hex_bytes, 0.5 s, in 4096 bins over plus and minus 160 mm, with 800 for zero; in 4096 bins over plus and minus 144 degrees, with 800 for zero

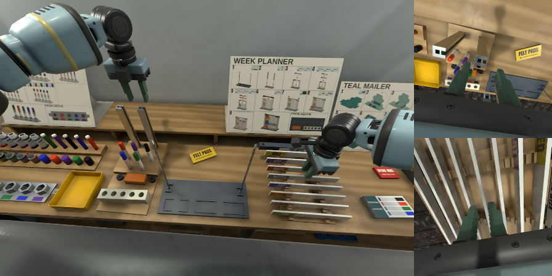R 352 524 312, 1 100 0, 6 0 100, 18. L -231 331 484, 1 100 0, 100 -1 -8, 42. Base. Head 4 48. Camera 626, 0 74 67, 100 0 0

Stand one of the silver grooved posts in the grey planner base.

8037FB816800800800D508067E58CD8008008009DE800800800800800
